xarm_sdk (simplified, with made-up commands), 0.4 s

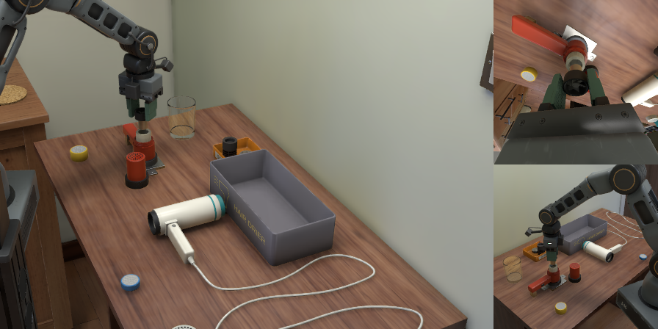R 349 -349 150, 0 0 -100, -50 -86 0, 38. Base. Camera -1198 -422 919, 85 -11 -51, -11 -99 3
arm.set_servo_cartesian([348.5, -348.7, 149.5, -179.8, 0.1, -30.2])
arm.set_gripper_position(340)
base.move(0.0, 0.0, 0.0)

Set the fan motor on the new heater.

arm.set_servo_cartesian([349.4, -348.3, 146.3, -179.8, 0.1, -30.2])
arm.set_gripper_position(305)
